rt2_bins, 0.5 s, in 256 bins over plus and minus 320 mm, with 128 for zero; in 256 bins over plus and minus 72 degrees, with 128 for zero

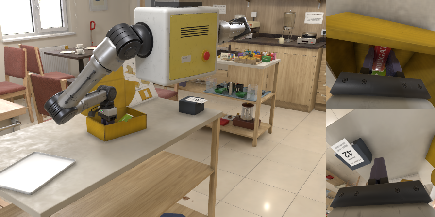R 293 -340 201, 0 1 -100, 3 100 1, 0. L 383 92 41, 0 0 -100, 100 -2 1, 30. Base. Camera -955 973 665, 69 -65 -32, -68 -73 0

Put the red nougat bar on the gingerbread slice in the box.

0 128 129 128 128 128 128 255 128 128 128 128 128 128 182 128 128 128
